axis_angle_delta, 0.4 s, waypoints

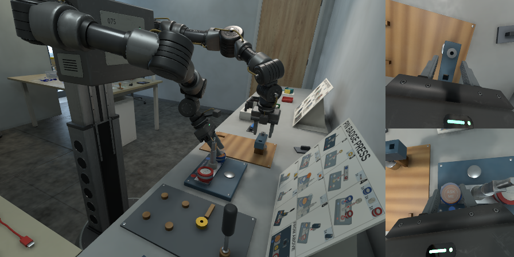R 509 64 68, 61 10 -78, 17 -99 0, 48. L 640 265 92, 0 26 -97, 100 -1 0, 54. Base. Camera 724 -625 451, -40 83 -38, 89 45 3

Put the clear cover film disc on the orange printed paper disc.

right position: -0.2 -0.1 -0.5; gripper: 4.7
left position: 0.0 0.1 -3.0; rotation: -0.54 -0.62 -0.57 0.1
base: 0.0 0.0 0.0
